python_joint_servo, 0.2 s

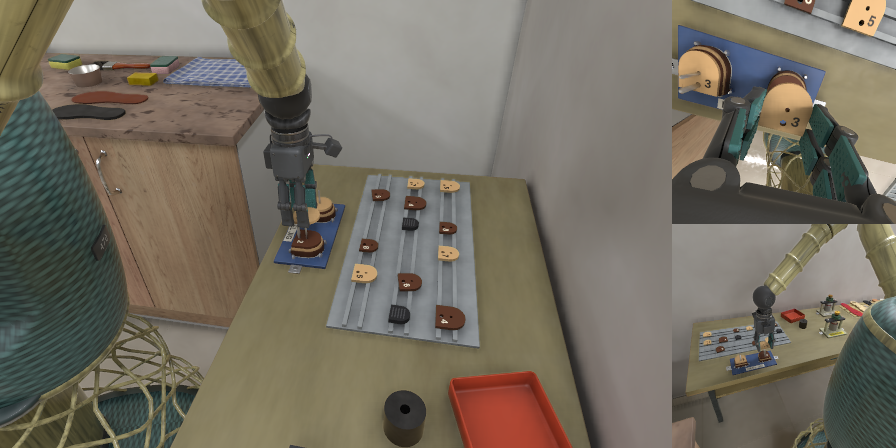R joints 138 4 52 120 -51 -47 100, 513 123 98, 1 -1 -100, -30 -95 0, 49. Torso joints 527. Base. Camera 535 -573 591, 5 79 -61, 99 -10 -4
arm.servo_j([2.416, 0.075, 0.907, 2.097, -0.896, -0.813, 1.747])
arm.gripper.move(0.049)
torso.move(0.527)
base.move(0.000, 0.000, 0.000)

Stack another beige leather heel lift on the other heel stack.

arm.servo_j([2.412, 0.064, 0.900, 2.104, -0.903, -0.795, 1.759])
arm.gripper.move(0.043)
